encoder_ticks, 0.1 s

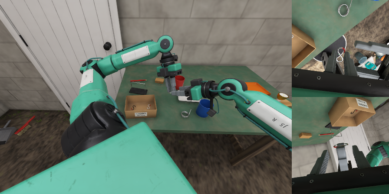R joints 85 -5 -84 85 -72 40 -18, 442 347 208, -24 82 -51, -97 -20 14, 56. L joints 35 79 -18 117 114 -96 51, 432 381 195, -4 -46 -89, 25 -87 43, 17. Torso joints 552. Camera 98 74 549, 38 63 -68, 85 -52 0
3019,1991,1089,3014,1227,2501,1847,56,2450,2949,1844,3383,3349,956,2633,17,552

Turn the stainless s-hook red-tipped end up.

3020,1992,1088,3018,1225,2499,1850,56,2448,2951,1845,3385,3350,958,2633,13,552
